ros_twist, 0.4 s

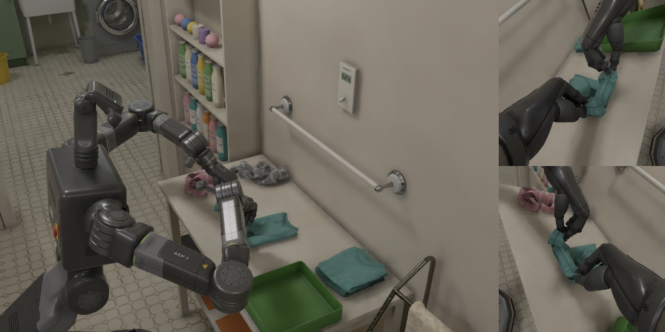R 453 -86 860, -6 15 -99, 79 61 4, 0, tips 15 38 125, 20 52 126, 4 54 125, -12 47 122, -28 49 110. L 467 30 860, -7 -12 -99, -77 64 -3, 0, tips 15 -42 125, 23 -55 127, 4 -51 125, -13 -47 122, -28 -49 109. Base. Camera -72 -1310 1841, 37 78 -50, 90 -44 -2

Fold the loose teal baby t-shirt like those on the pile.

right_twist: {linear: {x: 0.129, y: -0.021, z: 0.036}, angular: {x: -0.07, y: 0.04, z: -0.06}}
right_gripper: {position: 0.000}
right_thumb: {thumb_x: 0.000, thumb_y: 0.000, thumb_z: 0.000}
right_index: {index_x: 0.000, index_y: 0.000, index_z: 0.000}
right_middle: {middle_x: 0.000, middle_y: 0.000, middle_z: 0.000}
right_ring: {ring_x: 0.000, ring_y: 0.000, ring_z: 0.000}
right_little: {little_x: 0.000, little_y: 0.000, little_z: 0.000}
left_twist: {linear: {x: 0.132, y: -0.008, z: 0.031}, angular: {x: 0.04, y: 0.05, z: -0.06}}
left_gripper: {position: 0.000}
left_thumb: {thumb_x: 0.000, thumb_y: 0.000, thumb_z: 0.000}
left_index: {index_x: 0.000, index_y: 0.000, index_z: 0.000}
left_middle: {middle_x: 0.000, middle_y: 0.000, middle_z: 0.000}
left_ring: {ring_x: 0.000, ring_y: 0.000, ring_z: 0.000}
left_little: {little_x: 0.000, little_y: 0.000, little_z: 0.000}
cmd_vel: {linear: {x: 0.000, y: 0.000}, angular: {z: 0.000}}
